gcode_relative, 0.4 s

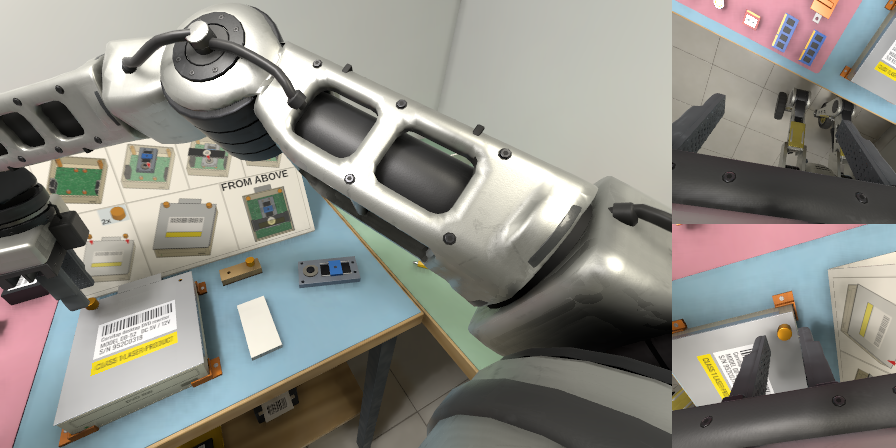R 528 53 80, 0 1 -100, 97 -25 0, 29. L 371 253 256, 0 0 -100, 0 -100 0, 110. Head -40 38. Camera 106 -55 395, 60 -51 -62, -64 -77 0

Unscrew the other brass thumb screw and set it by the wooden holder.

T1 G91 G1 X0.4 Y-0.3 Z-7.0 A-0.1 B0.1 C-3.5 S29.3
